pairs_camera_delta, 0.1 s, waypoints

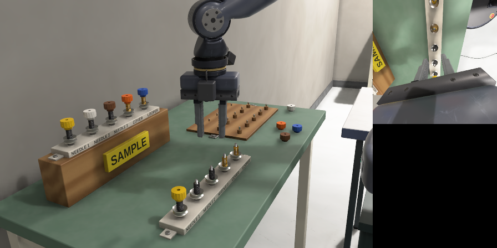R 51 15 741, 5 94 34, 97 4 -25, 33. Base. Camera 410, -5 -94 -35

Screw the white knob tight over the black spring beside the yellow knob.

position x=+29 y=-12 z=+46 rotation rx=-0.2 ry=-10.2 rz=-4.2 | base forward=+0 left=+0 turn_left=+0.0
